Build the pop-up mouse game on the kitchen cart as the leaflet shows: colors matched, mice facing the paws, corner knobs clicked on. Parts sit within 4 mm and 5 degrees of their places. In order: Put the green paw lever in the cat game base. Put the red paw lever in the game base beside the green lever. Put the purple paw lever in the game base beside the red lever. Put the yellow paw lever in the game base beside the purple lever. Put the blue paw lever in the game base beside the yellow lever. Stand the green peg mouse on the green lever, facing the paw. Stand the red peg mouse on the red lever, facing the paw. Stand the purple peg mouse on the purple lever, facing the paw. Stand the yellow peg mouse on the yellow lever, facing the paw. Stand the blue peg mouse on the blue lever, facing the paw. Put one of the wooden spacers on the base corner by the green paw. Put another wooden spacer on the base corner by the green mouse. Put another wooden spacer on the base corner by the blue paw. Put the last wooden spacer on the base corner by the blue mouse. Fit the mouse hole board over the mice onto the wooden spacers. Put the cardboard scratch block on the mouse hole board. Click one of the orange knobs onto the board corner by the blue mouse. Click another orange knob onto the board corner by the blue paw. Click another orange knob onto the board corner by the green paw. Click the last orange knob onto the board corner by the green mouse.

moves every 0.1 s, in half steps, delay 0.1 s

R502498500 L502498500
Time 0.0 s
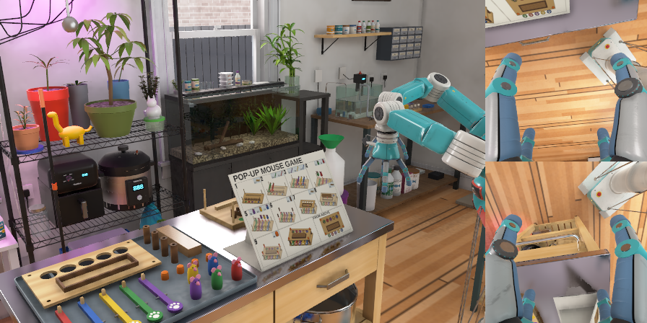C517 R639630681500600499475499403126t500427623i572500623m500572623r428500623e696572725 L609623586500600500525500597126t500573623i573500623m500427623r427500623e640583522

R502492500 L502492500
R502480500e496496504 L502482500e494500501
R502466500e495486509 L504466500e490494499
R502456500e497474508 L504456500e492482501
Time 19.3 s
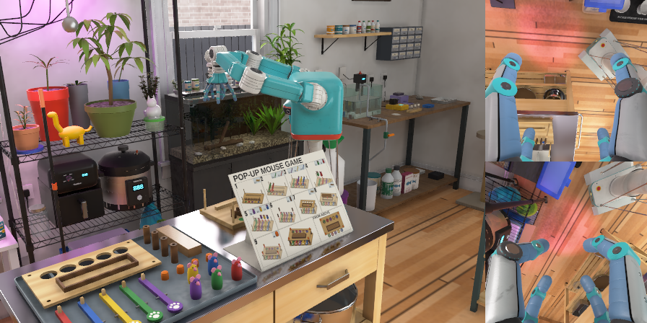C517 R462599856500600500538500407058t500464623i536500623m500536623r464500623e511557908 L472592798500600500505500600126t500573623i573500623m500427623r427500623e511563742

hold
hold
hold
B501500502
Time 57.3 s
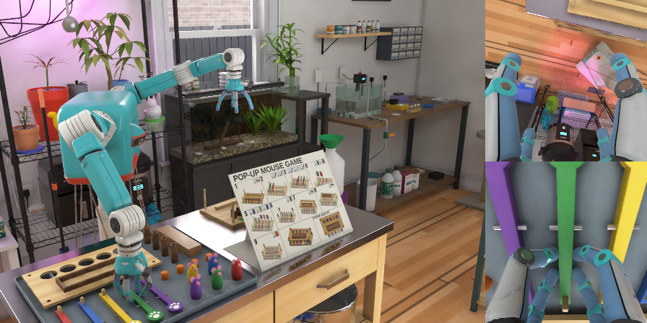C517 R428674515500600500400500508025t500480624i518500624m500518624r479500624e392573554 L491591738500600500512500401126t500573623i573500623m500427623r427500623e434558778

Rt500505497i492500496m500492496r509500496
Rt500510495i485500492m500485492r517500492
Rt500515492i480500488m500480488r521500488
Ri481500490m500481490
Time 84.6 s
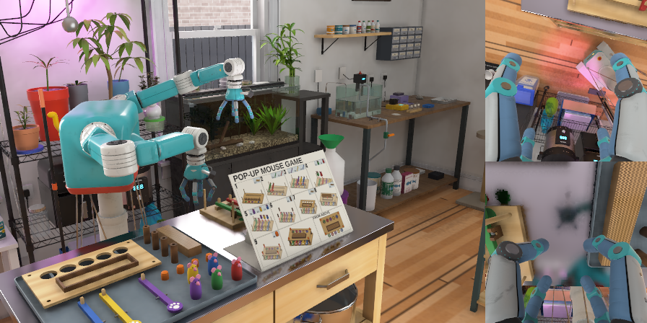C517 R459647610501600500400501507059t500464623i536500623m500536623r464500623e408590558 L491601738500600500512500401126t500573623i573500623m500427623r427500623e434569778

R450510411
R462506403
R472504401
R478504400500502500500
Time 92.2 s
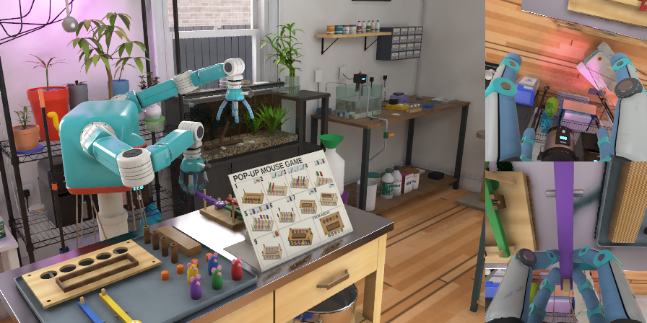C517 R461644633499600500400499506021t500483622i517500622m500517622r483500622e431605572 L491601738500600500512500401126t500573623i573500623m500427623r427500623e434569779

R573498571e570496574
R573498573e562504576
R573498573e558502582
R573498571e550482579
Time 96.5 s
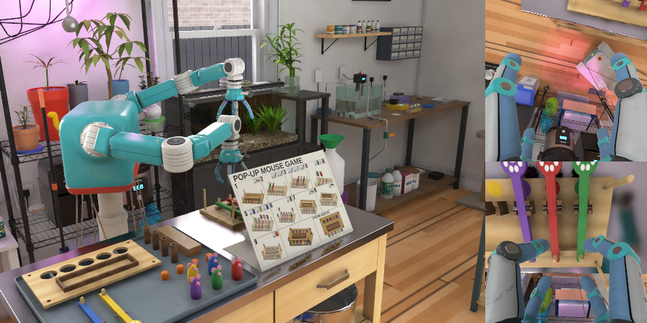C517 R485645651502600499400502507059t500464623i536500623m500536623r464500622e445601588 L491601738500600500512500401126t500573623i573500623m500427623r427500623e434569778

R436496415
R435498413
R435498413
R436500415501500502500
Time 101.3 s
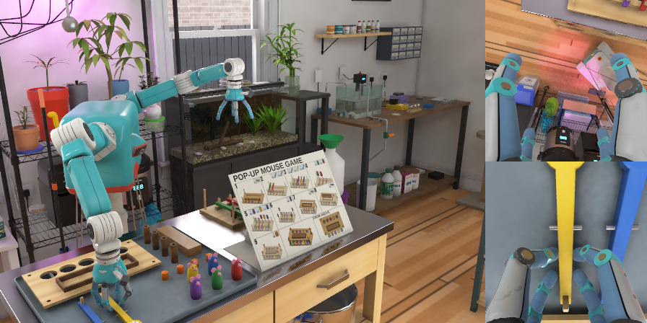C517 R417674505500600500400500508027t500480624i518500624m500520624r477500623e385578554 L491601738500600500512500401126t500573623i573500623m500427623r427500623e434569778

Ri500500499m500494499r505500500
R499498498m500499499r505500500
Rt500505498i495500498m500495497r503500498
Rt500510496i488500495m500487494r511500495
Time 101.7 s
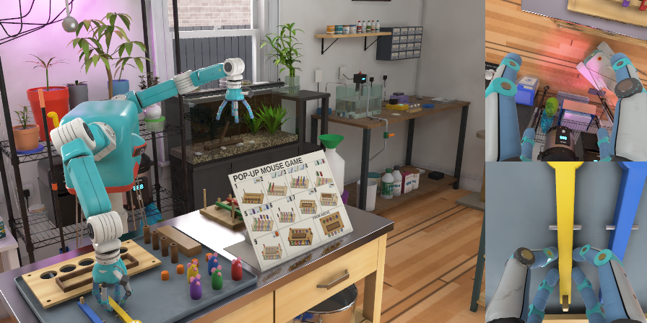C517 R417674505500600500400500508026t500479624i519500623m500518624r480500624e386578554 L491601738500600500512500401126t500573623i573500623m500427623r427500623e434569778

Rt500514494i481500491m500480490r517500491
Rt500514493i480500489m500479489r519500490
R498494501i481500490
R498490501
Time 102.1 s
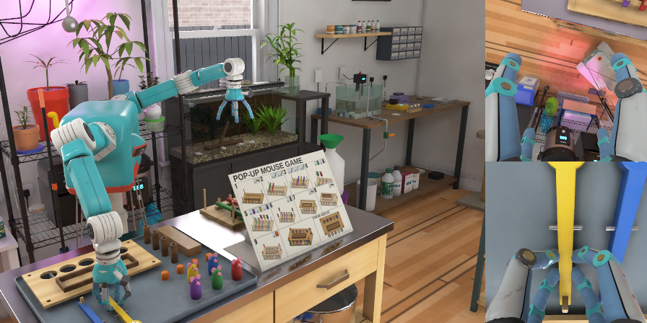C517 R417674505500600500400500508020t500482623i516500622m500516623r482500622e385578554 L491601738500600500512500401126t500573623i573500623m500427623r427500623e434569778

R500472500
R500446500
R500422500
R500404500
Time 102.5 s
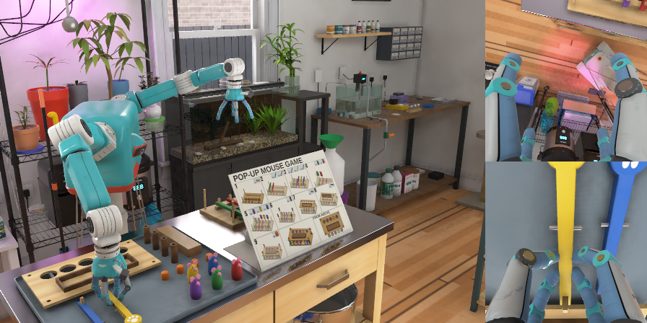C517 R417666505500600500400500508020t500482623i516500622m500516623r482500622e382572556 L491601738500600500512500401126t500573623i573500623m500427623r427500623e434569778

R505404517e462456517
R514416546e456456519
R521440572
R526466589
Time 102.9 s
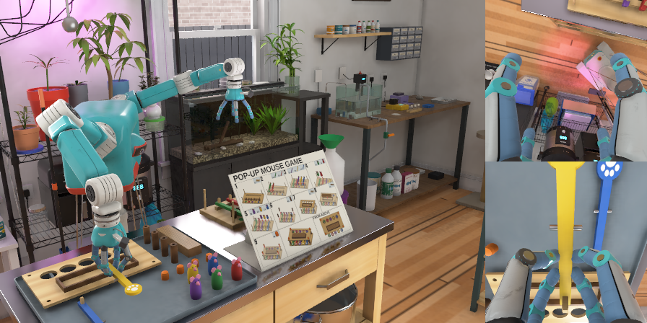C517 R419647512500600500400500508020t500482623i516500622m500516623r482500622e373562560 L491601738500600500512500401126t500573623i573500623m500427623r427500623e434569778

R528486599
R530494603
R529496601502498499500
R529498601
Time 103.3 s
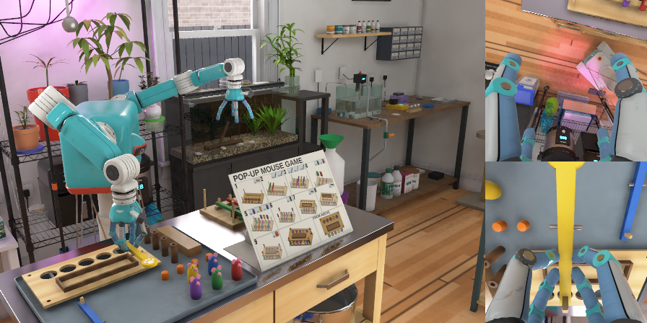C517 R426644534500600499400500508020t500482623i516500622m500516623r482500622e370556565 L491601738500600500512500401126t500573623i573500623m500427623r427500623e434569778

R530498603
R530498603i481501490r517501492
R529496601
R530498603
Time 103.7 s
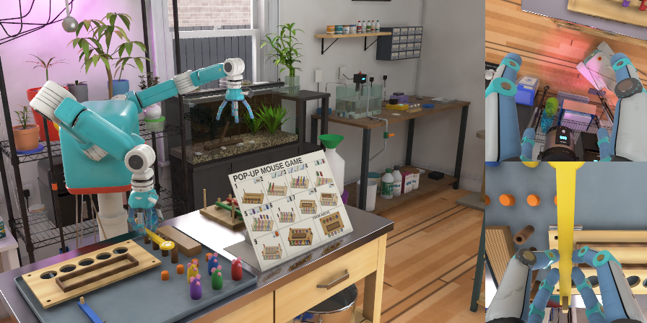C517 R433644556500600500400500507020t500482623i516500622m500516623r482500622e372554566 L491601738500600500512500401126t500573623i573500623m500427623r427500623e434569778

R530498603e522518486
R529498601502500499500
R531496600
R530498603
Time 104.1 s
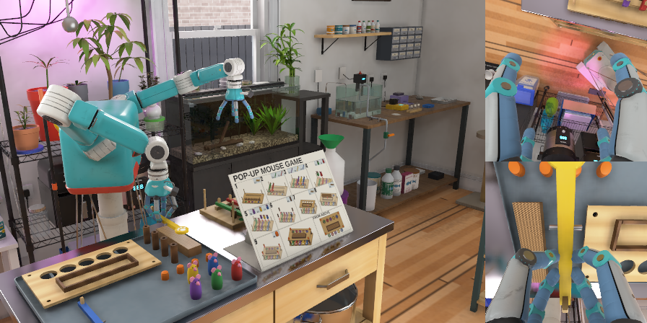C517 R439644579500600500400500507020t500482623i516500622m500516623r482500622e378559562 L491601738500600500512500401126t500573623i573500623m500427623r427500623e434569778

R530498603
R532498602i481501489m499480489r517501491
R536498598i481501489m499480489r517501491
R547498593502498499500i481501489m499480489r517501491
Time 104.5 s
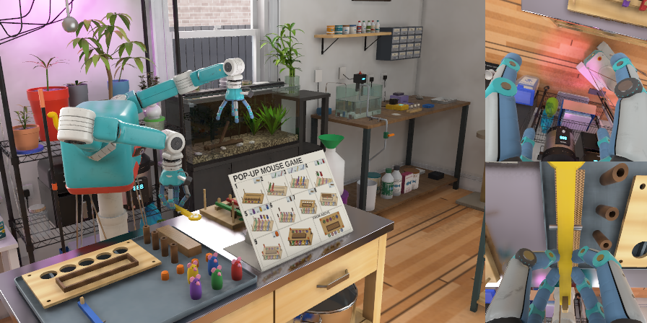C517 R447644602500600500400500507020t500482623i516500622m500516623r482500622e396580556 L491601738500600500512500401126t500573623i573500623m500427623r427500623e434569779

R558498588i481501489m498480489r517501492e620608524
R566498585i481501489m498481489r517501492e617584542
R570498580i481501489m498480489r517501492
R573498577i481501489m498480489r517501492
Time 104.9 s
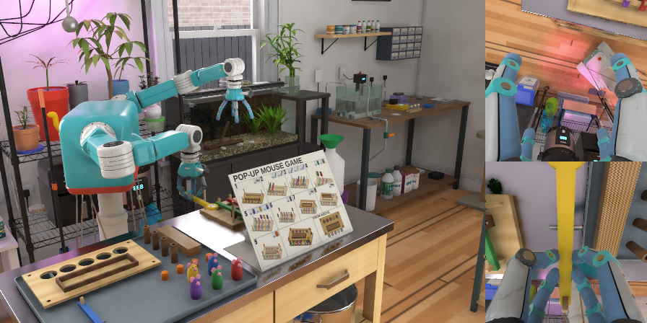C517 R458644618500600500400500506020t500482623i516500622m500516623r482500622e415596560 L491601738500600500512500401126t500573623i573500623m500427623r427500623e434569779

R572498575i481501489m498480489r517501492
R573498573499500498500i481501489m498480489r517502492
R574498574i481502489m498480489r517502492
R574498574i481502489m498480489r517502492e563494577
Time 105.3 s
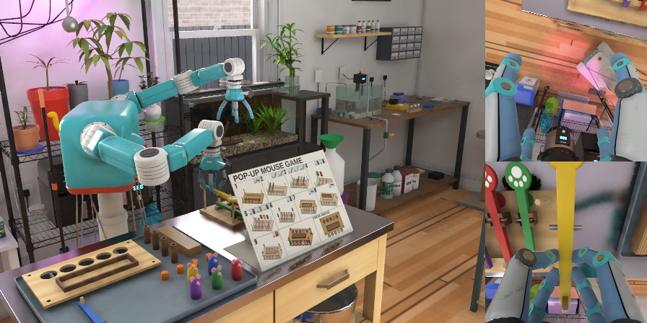C517 R477644637499600500400499506020t500482623i516500622m500515623r482500622e439606581 L491601738500600500512500401126t500573623i573500623m500427623r427500623e434569779

R573498573i481502489m498480489r517502492e558482582
R573496573i481502489m498480489r517502492
R574496574i481502489m498480489r517502492
R576498574i481502489m498480489r517502492
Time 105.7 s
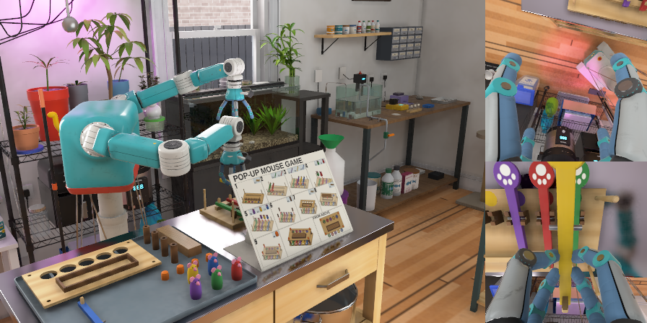C517 R494644653499600500400499506020t500482623i516500622m500515623r482500622e451603601 L491601738500600500512500401126t500573623i573500623m500427623r427500623e434569778

R573502573499498498500i481502489m498480489r517502492
R573508573i481502489m498480489r517502492
R565528563i481502489m498480489r517502492
R550554548i481502489m498480489r517502492
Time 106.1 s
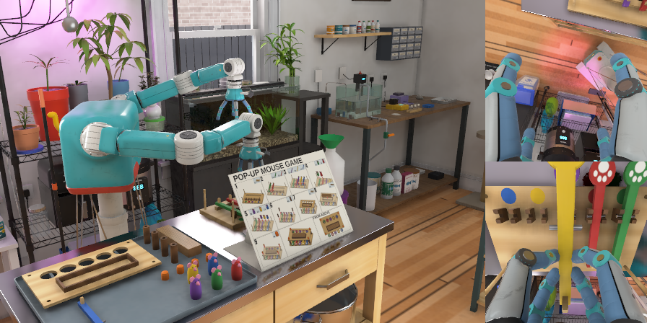C517 R511646669499600500400499505020t500482623i516500622m500515623r482500622e457602626 L491601738500600500512500401126t500573623i573500623m500427623r427500623e434569779

R530564528i481502489m498480489r517502492
R514558511i481502489m498480489r517502492 L497496499
R503540501i481502489m497480489r517502492
R497516499i481502489m497480489r517502492
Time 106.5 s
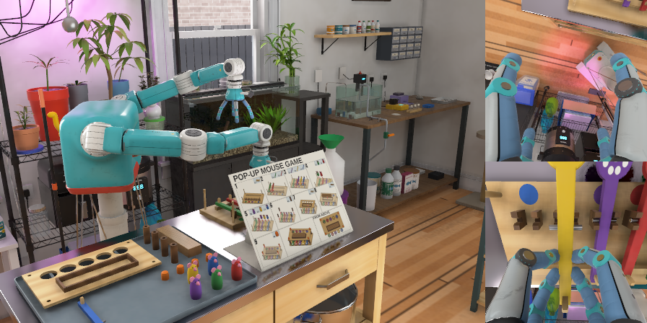C517 R517659675499600500400499505020t500482623i516500622m500515623r482500622e456606635 L491601738500600500512500401126t500573623i573500623m500427623r427500623e434569779

R497500499i481502489m497480489r517502492
Ri481502489m497480489r517502492
Ri481502489m497480489r517502492
R496500500i481502489m497480489r517502492
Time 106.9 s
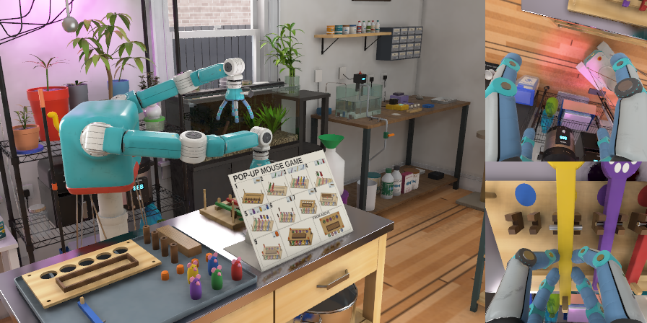C517 R517661675500600500400500505020t500482623i516500622m500515623r482500622e456607635 L491601738500600500512500401126t500573623i573500623m500427623r427500623e434569779

R494502501i481502489m497480489r517502492
R496506500i481502489m497480489r517502492
R496508500i481502489m497480489r517502492
R496508500i481502489m497480489r517502492
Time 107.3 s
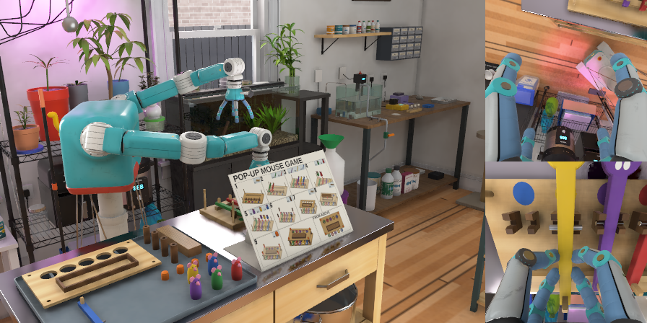C517 R516662675500600500400500505020t500482623i516500622m500515623r482500622e456608634 L491601738500600500512500401126t500573623i573500623m500427623r427500623e434569779

R497508499i481502489m497480489r517502492
R497510499i481502489m497480489r517502492
R498514501i481502489m497480489r517502492
R498514501i481502489m497480489r517502492
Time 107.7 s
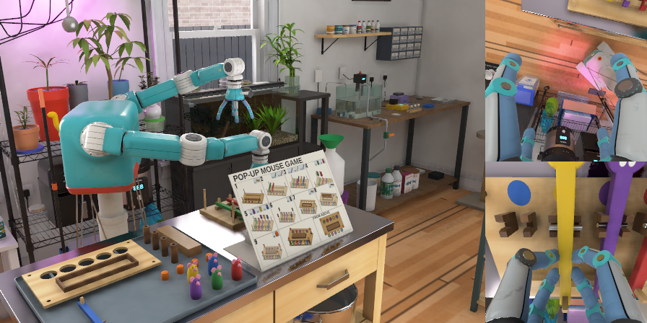C517 R516665675500600500400500505020t500482623i516500622m500515623r482500622e456609635 L491601738500600500512500401126t500573623i573500623m500427623r427500623e434569779

R498510501i481502489m497480489r517502492
Ri481502489m497480489r517502492
R497498499i481502489m497480489r517502492
Ri481502489m497480489r517502492
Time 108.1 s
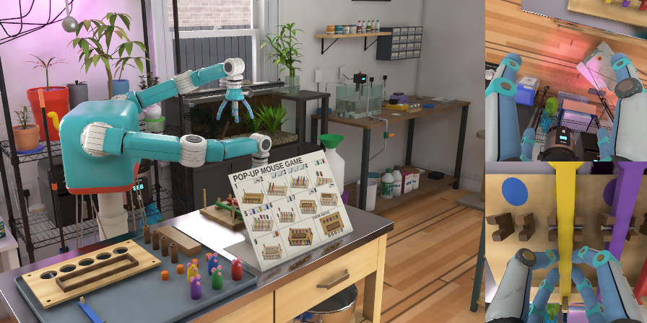C517 R516667675500600500400500505020t500482623i516500622m500515623r482500622e456610635 L491601738500600500512500401126t500573623i573500623m500427623r427500623e434569779

Ri481502489m497480489r517502492
Rt499512494i481502489m497480489r517502492
Rt500506497i490501495m498489495r509501496
Rt500501500i499500500m500499500r501500500
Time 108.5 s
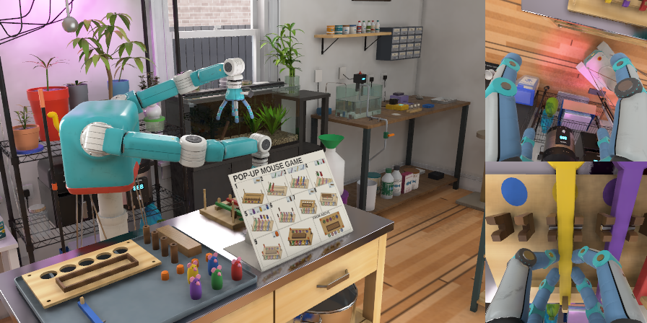C517 R516667675500600500400500505020t500482623i516500622m500515623r482500622e456610635 L491601738500600500512500401126t500573623i573500623m500427623r427500623e434569779

Rt500499500i501500500m500501500r499500500
Rt500498500i502500500m500502500r497500500
R498482501t500496499i503500499m500503499r497500499
R498454501t500492500i509500500m500510500r492500500
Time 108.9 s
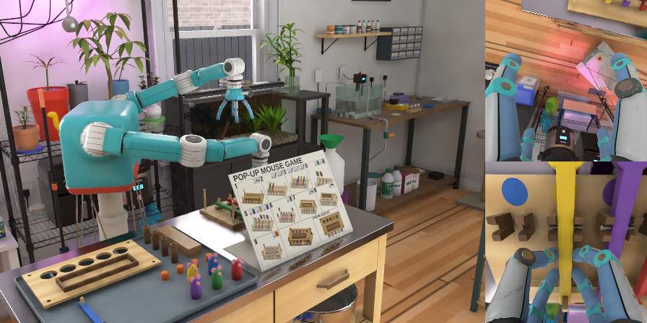C517 R516667675500600500400500505025t500479623i518500623m500518623r479500623e456609635 L491601738500600500512500401126t500573623i573500623m500427623r427500623e434569778

R494424496t500483500i520500500m500521500r482500500
R486408489t500487500i516500500m500517500r486500500
R471416469t500492500i511500500m500510500r491500500
R450440446i504500500
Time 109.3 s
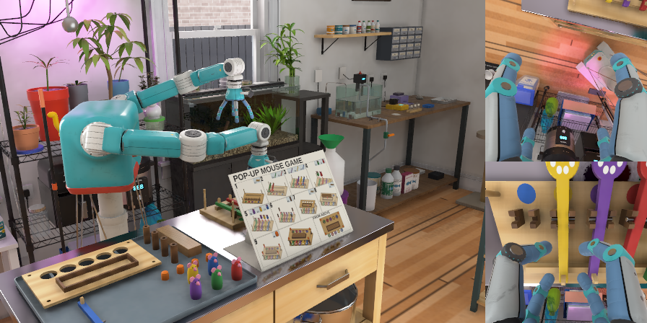C517 R514651673500600500400500505057t500465623i534500623m500535623r465500623e457602626 L491601738500600500512500401126t500573623i573500623m500427623r427500623e434569778

R433466427
R426484421e474512387
R426494421e467514395
R427498423501502502500e458512400
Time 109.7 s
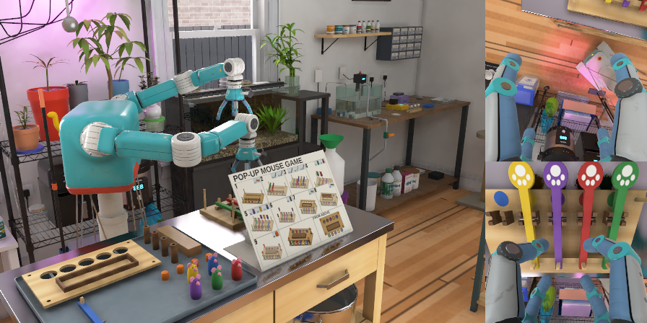C517 R500645657501600500400501505059t500464623i536500623m500536623r464500623e451603601 L491601738500600500512500401126t500573623i573500623m500427623r427500623e434569778

R424498422
R423498420
R426498421
R427496423
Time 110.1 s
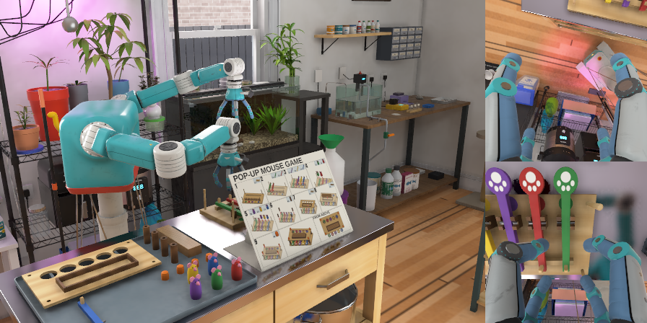C517 R484645640501600500400501506059t500464623i536500623m500536623r464500623e439603581 L491601738500600500512500401126t500573623i573500623m500427623r427500623e434569779

R427498423
R426500421
R427502423
R429508422
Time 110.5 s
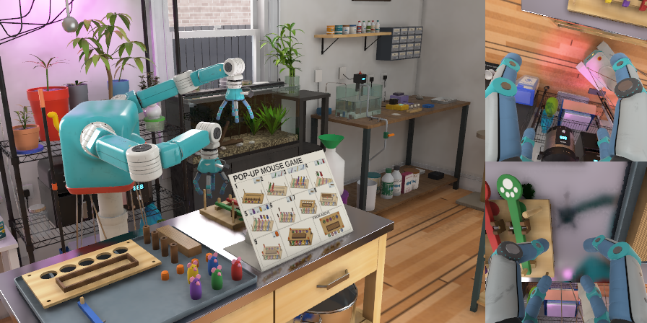C517 R468645623501600500400501506059t500464623i536500623m500536623r464500623e421597564 L491601738500600500512500401126t500573623i573500623m500427623r427500623e434569778

R433510418501502502500
R440510413
R446506408
R452504405
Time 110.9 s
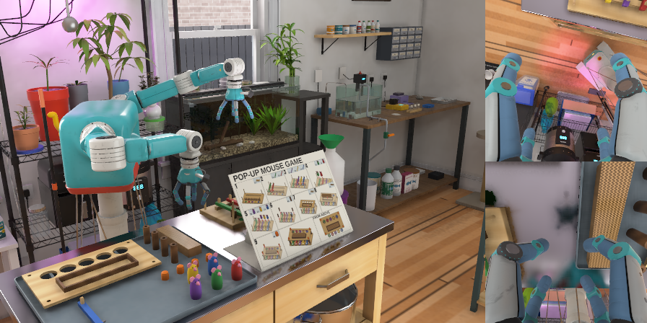C517 R454648604500600500400500507059t500464623i536500623m500536623r464500623e398582556 L491601738500600500512500401126t500573623i573500623m500427623r427500623e434569778

R454502405
R455502404
R457500403e439432525
R457500403e449450523
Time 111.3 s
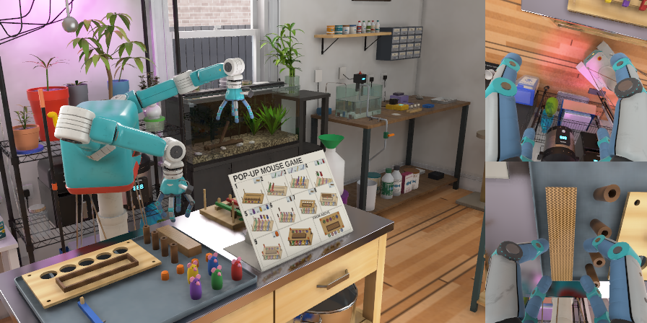C517 R444649583500600500400500507059t500464623i536500623m500536623r464500623e381563560 L491601738500600500512500401126t500573623i573500623m500427623r427500623e434569778

R456502401
R456502401
R457502403498502501500
R457502403
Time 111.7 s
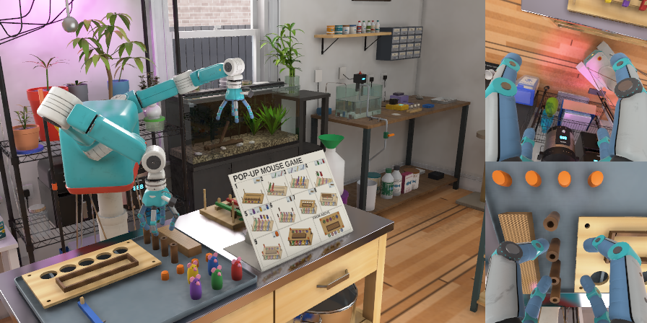C517 R435650562500600500400500507059t500464623i536500623m500536623r464500623e374556564 L491601738500600500512500401126t500573623i573500623m500427623r427500623e434569779

R455502402
R455500404
R457500403
R456502401
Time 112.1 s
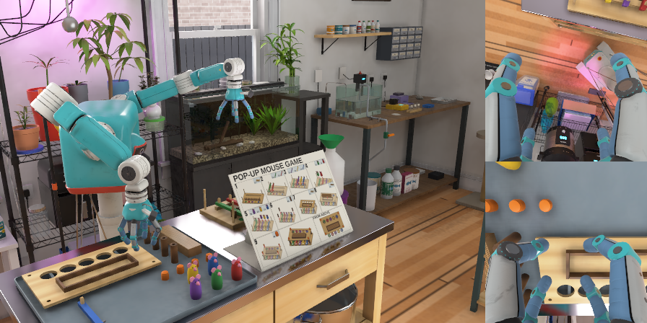C517 R425650540500600500400500508059t500464623i536500623m500536623r464500623e371556564 L491601738500600500512500401126t500573623i573500623m500427623r427500623e434569779

R455502404
R457502403e502528484
R457504403
R455506404
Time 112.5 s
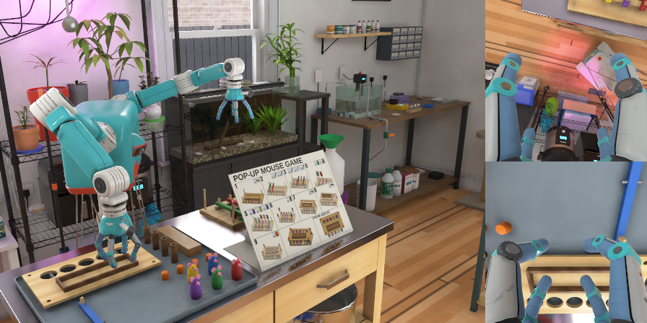C517 R416651518500600500400500508059t500464623i536500623m500536623r464500623e372562561 L491601738500600500512500401126t500573623i573500623m500427623r427500623e434569778

R457516407
R462534414
R471548434499500503500
R482558464
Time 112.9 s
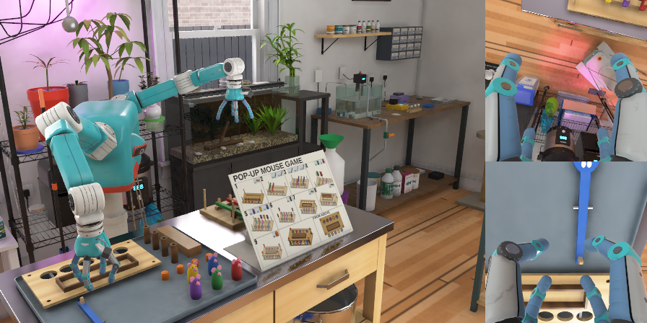C517 R408657499501600501400500508059t500464623i536500623m500536623r464500623e380573556 L491601738500600500512500401126t500573623i573500623m500427623r427500623e434569778

R492546486
R497520497
hold
hold
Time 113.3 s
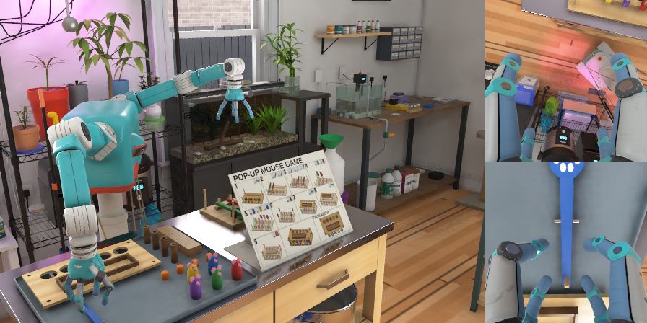C517 R406665496500600500400500508059t500464623i536500623m500536623r464500623e383577554 L491601738500600500512500401126t500573623i573500623m500427623r427500623e434569778

hold
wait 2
R501498502
hold
hold
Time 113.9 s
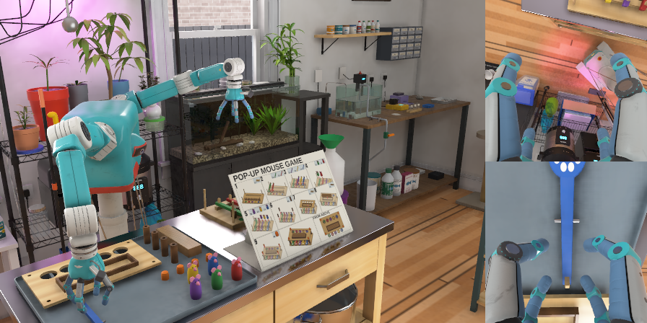C517 R407665496500600500400500508059t500464623i536500623m500536623r464500623e383577555 L491601738500600500512500401126t500573623i573500623m500427623r427500623e434569778

hold
R497506499t500505500i495500500m500495500r504500500
R497516499
R497520499t500505500m500495500r504500500
R497520499t500505500i495500500m500495500r504500500
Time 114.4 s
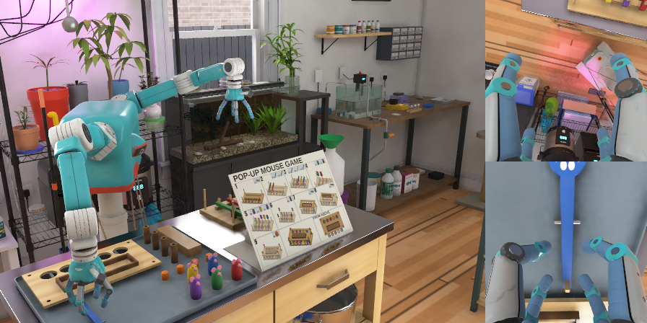C517 R406669496500600500400500508050t500468623i532500623m500532623r467500623e384578554 L491601738500600500512500401126t500573623i573500623m500427623r427500623e434569778

R497518499t500505500i496500500m500495500r504500500
R497518499t500505500i496500500m500495500r504500500
R498518501t500505500i496500500m500495500r504500500
R498516501t500505500i496500500m500495500r504500500
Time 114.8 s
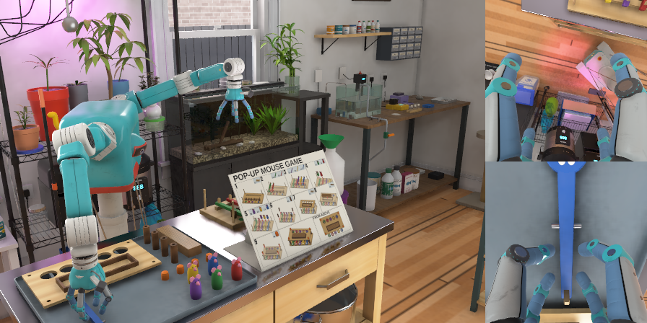C517 R406673496500600500400500508038t500474623i528500623m500526623r471500623e386581554 L491601738500600500512500401126t500573623i573500623m500427623r427500623e434569778

R498510501t500505500i496500500m500495500r504500500
Rt500505500i496500500m500495500r504500500
Rt500505500i496500500m500495500r504500500
Rt500505500i496500500m500495500r504500500
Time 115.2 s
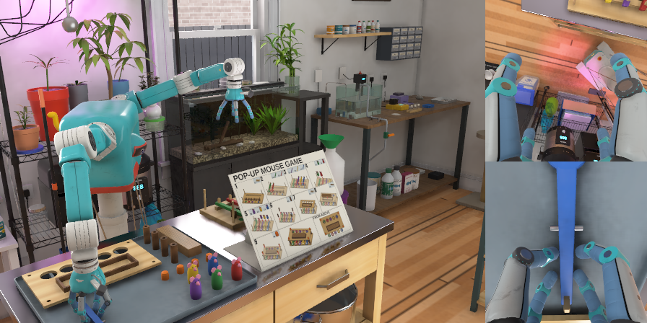C517 R406674496500600500400500508027t500480623i523500623m500521623r476500623e387582553 L491601738500600500512500401126t500573623i573500623m500427623r427500623e434569778

Rt500505500i496500500m500495500r504500500
Rt500500499i496500500m500500499r504500500
Rt500499499i495500500m500500499r504500500
Ri501500500r504500500
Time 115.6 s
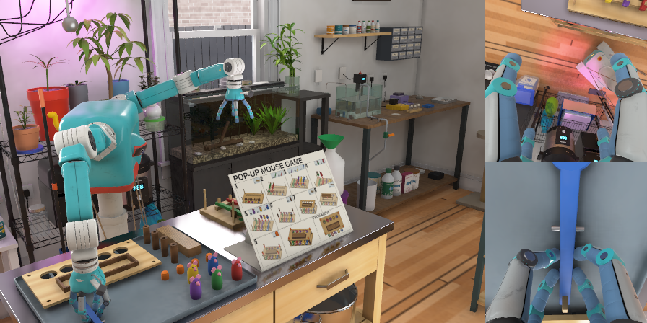C517 R406674496500600500400500508025t500481623i520500623m500520623r480500623e387582553 L491601738500600500512500401126t500573623i573500623m500427623r427500623e434569778

Rt500504499i496500499m500495499r503500499
Rt500510497i489500495m500487495r510500495
Rt500514494i481500491m500481491r517500491
R500496500t500513493i481500489m500480489r518500490
R500490500i482500490m500481490r517500491
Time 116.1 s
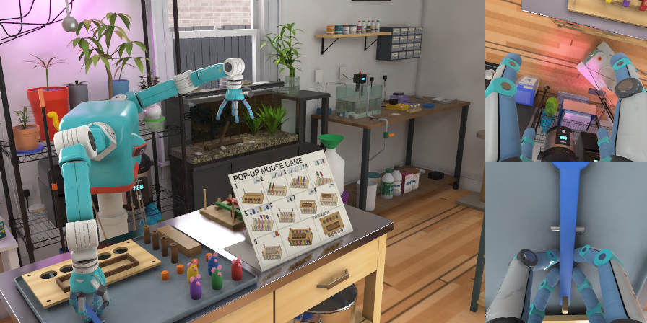C517 R406674496500600500400500508020t500484622i518500623m500517622r482500622e387582553 L491601738500600500512500401126t500573623i573500623m500427623r427500623e434569778

R498482501
R498460501i483500491
R500436500
R500414500
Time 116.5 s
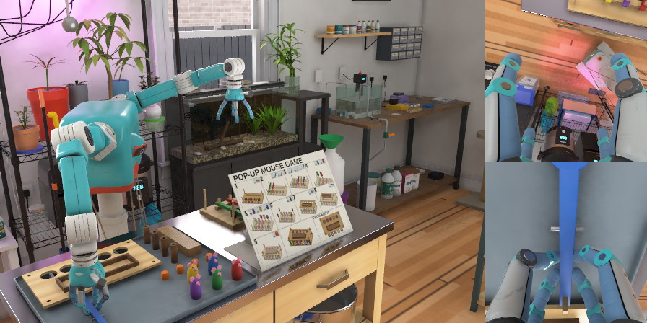C517 R406668496500600500400500508019t500484622i517500622m500517622r482500622e385579554 L491601738500600500512500401126t500573623i573500623m500427623r427500623e434569778

R502402504
R509408526
R520424555
R530450578500502500500e452450525
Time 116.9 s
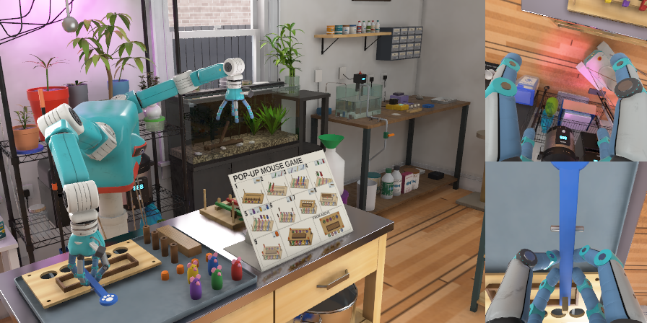C517 R408647502500600500400500508019t500484622i517500622m500517622r483500622e374565559 L491601738500600500512500401126t500573623i573500623m500427623r427500623e434569778

R534474592499504498500
R536488598501504497500
R537496599502504499500
R537498599502504499500
